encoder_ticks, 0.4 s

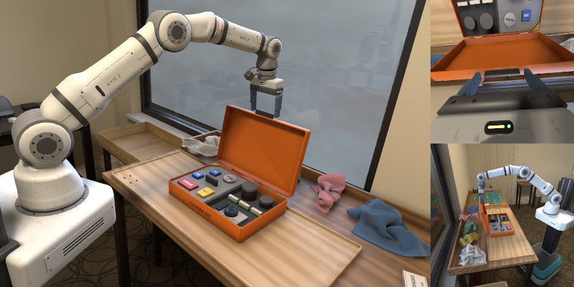R joints 33 49 54 1 71 -9, 665 -385 330, 9 -4 -99, 41 91 0, 96. Torso joints 573. Camera -399 -601 645, 86 33 -39, 37 -93 5
2420,2603,2664,2058,2860,1948,96,573

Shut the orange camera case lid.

2422,2606,2660,2063,2861,1945,70,573
